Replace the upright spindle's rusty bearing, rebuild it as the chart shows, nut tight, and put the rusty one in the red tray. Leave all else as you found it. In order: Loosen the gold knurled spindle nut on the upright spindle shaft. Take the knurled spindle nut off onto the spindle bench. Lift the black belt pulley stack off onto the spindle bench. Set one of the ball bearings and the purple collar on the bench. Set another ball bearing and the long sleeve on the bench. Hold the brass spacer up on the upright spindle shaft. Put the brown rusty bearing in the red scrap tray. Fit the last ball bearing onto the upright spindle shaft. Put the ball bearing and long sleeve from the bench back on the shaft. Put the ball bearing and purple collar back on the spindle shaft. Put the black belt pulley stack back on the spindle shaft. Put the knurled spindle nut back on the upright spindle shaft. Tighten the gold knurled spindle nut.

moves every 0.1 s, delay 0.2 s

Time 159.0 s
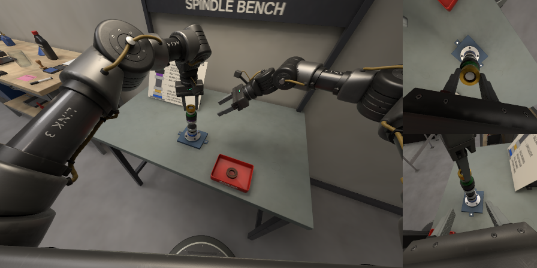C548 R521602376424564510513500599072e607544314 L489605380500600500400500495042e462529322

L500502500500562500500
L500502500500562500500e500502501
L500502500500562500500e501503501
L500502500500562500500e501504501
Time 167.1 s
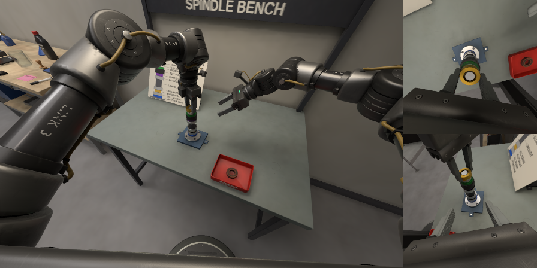C548 R521602376424564510513500599072e608544314 L489606380500600500548500412043e461526322

L501500500500555499500e499499500
L501500500500540500500
L501500500500521500510
L501500500500507499508
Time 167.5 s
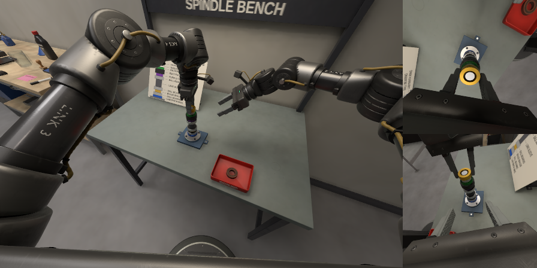C548 R521602376424564510513500599072e608544314 L489606380500600500472500404043e461526322

L501500500500497499500
L501500500500476500500
L500500500500455500500
L500500500500443500500
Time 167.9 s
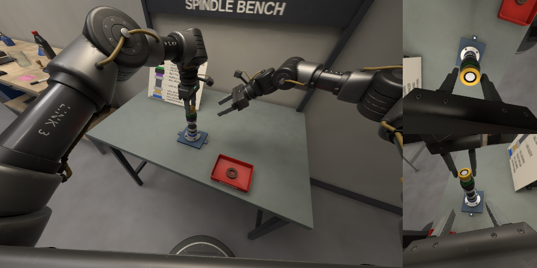C548 R521602376424564510513500599072e607544314 L489606380500600500466500406051e460525322

L499500500500440500500
L500501499500440500500e504507501
L500501499500441500500e502500500
L499499500500441500500e500498500
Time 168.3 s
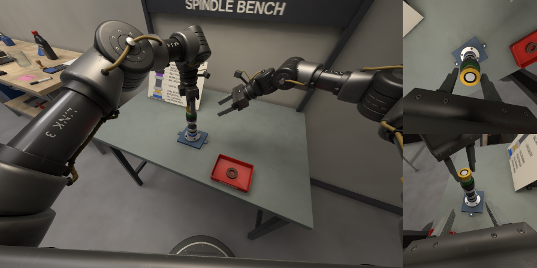C548 R521602376424564510513500599072e607544313 L489606380500600500544500410051e462530322

L500499499500441500500e500498500
L500500499500441500500e500499500
L500500500500441500500e500501500
L500500500500441500500e501501500
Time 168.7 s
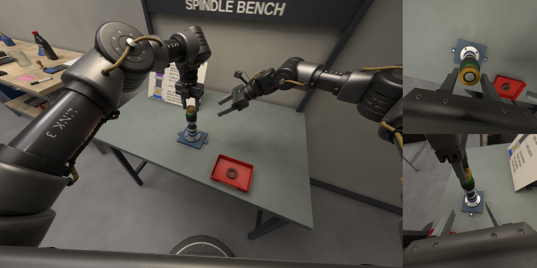C548 R521602376424564510513500599072e607545314 L489607380500600500599500484051e462530323

L500500500500441500500e500501500
L500500500500441500500e499500500
L499499500500441500500e499500500
L499499500500441500500e499499500
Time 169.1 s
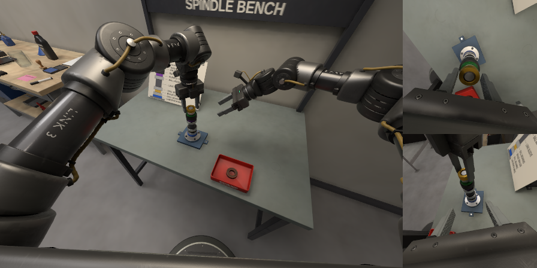C548 R521602376424564510513500599072e607544314 L490606380500600500583500556051e462530323

L500500500500441500500e499499500
L500500499500441500500e501500500
L500500499500440500500e502501500
L500500499500440500500e501500500
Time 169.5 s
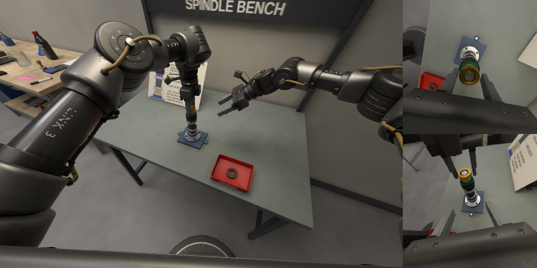C548 R521602376424564510513500599072e607544314 L489606380500600500503500600051e462530323

L500500500500441500500e501498499
L500500500500441500500e500498499
L500500500500441500500e499501500
L500499500500441499500e500502501
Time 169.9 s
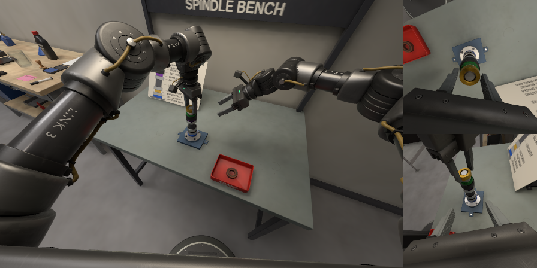C548 R521602376424564510513500599072e607544314 L489606380500600500434500575051e462530323

L500500500500441499500e501503501
L500500500500440500500e503504500
L500500500500444500482
L500500499500464500500
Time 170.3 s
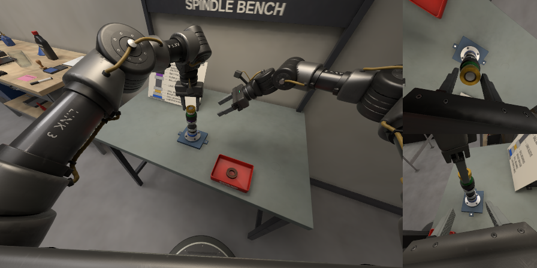C548 R521602376424564510513500599072e608545314 L489606380500600500401500490051e463531323

L500500499500485500500
hold
hold
hold
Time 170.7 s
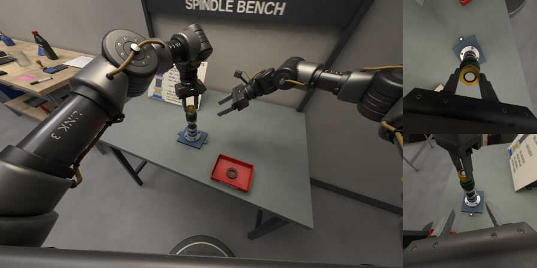C548 R521602376424564510513500599072e607544313 L489606380500600500409500458042e464533323

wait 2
L500500500500524500500e493492500
L501500500500547500500
L500500500500558500500
L500500500500559500500
L500500500500558500500e496492499
